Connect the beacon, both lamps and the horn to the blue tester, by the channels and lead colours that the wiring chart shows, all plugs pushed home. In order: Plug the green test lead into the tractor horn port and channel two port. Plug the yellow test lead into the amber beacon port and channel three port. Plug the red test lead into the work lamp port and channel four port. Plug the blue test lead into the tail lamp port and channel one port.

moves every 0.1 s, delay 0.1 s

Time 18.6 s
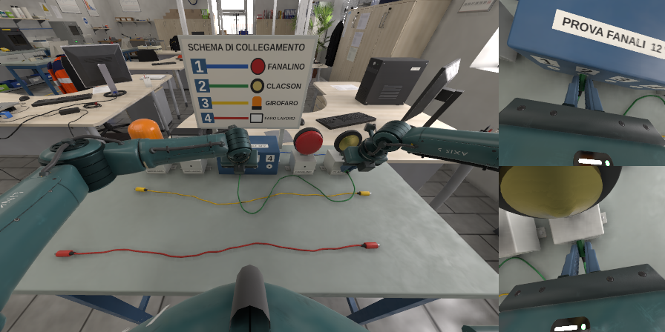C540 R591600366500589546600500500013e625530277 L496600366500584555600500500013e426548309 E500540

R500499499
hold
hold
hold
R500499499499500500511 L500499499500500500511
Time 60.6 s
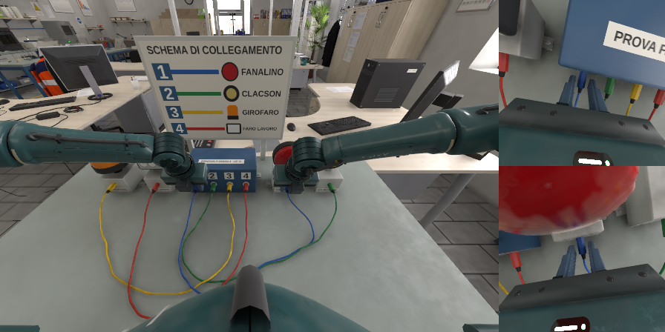C540 R533601342500591541600500500023e600522299 L461600341500594535600500500024e396527292 E500540

R500494497 L500494497
R500487492 L500487493
R501479487e504485493 L499479487
R504474481500500500532 L496474481500500500532
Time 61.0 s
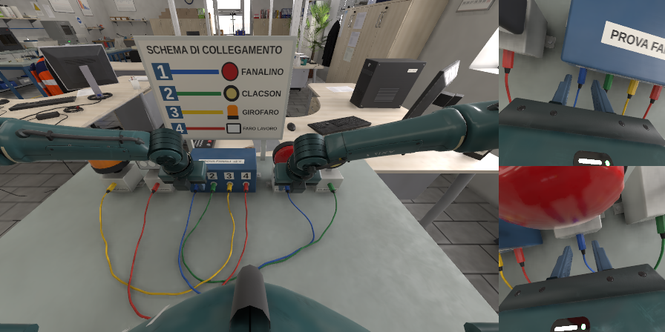C540 R533595339500591541600500500037e601519297 L461595338500594535600500500038e394524290 E500540

R507472476 L493472475
R509472472 L491472472
R510472470 L490472471
R509476473 L491475473
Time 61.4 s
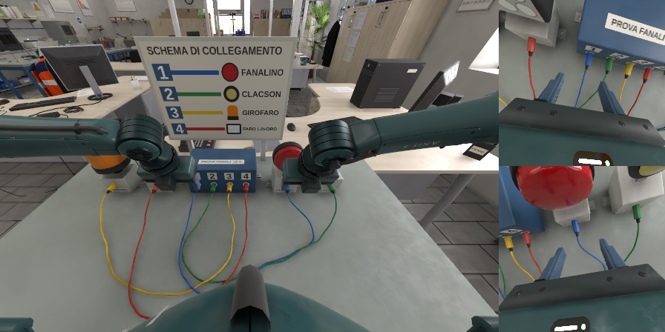C540 R537583327500591541600500500069e608513289 L457583326500593536600500500070e387521281 E500540

R508481479 L493481479
R505488487 L496488487
R502495494 L498495494
L499498498
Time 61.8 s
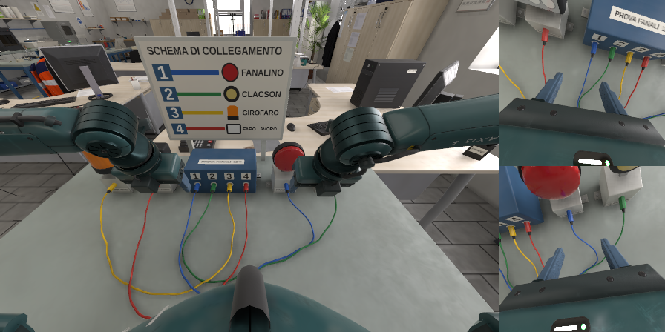C540 R539577321500591541600500500069e611511285 L455577320500594535600500500070e385519277 E500540

R500500500 Le500496498
hold
hold
hold
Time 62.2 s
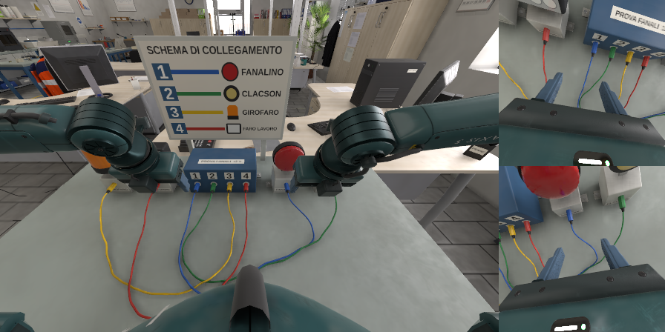C540 R539577321500591541600500500069e612510285 L455577320500594535600500500070e384518276 E500540

hold
hold
hold
hold
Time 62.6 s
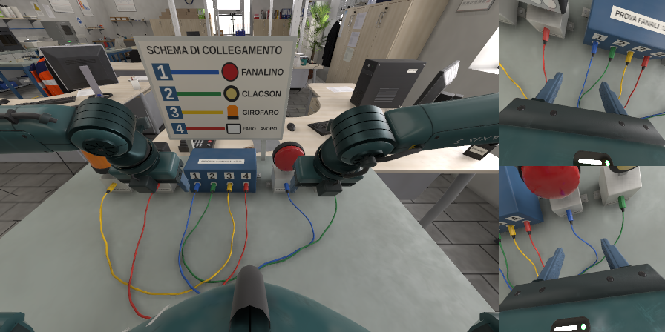C540 R539577321500591541600500500069e612510285 L455577320500594535600500500070e384518276 E500540

hold
hold
hold
hold
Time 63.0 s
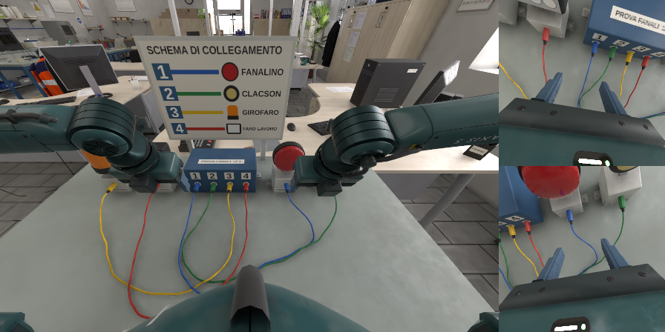C540 R539577321500591541600500500069e612510285 L455577320500594535600500500070e384518276 E500540

done
